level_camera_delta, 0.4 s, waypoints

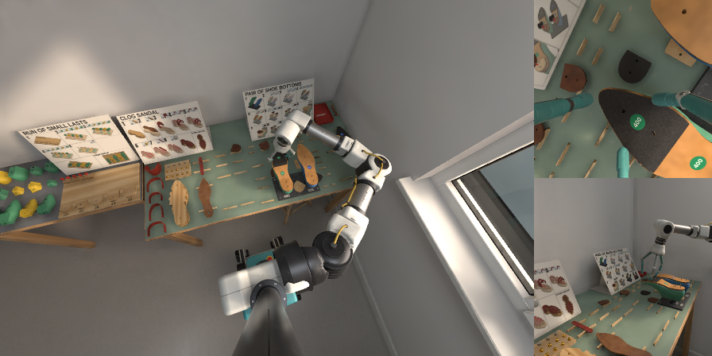R 55 932 557, -7 96 26, 24 27 -93, 79, tips 0 -47 200, 40 22 199, -40 23 199. Base. Camera 1879, 0 91 40, 100 0 0

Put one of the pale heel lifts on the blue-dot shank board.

R500489500500500500507t500497500i503502500m497502500 B500500500
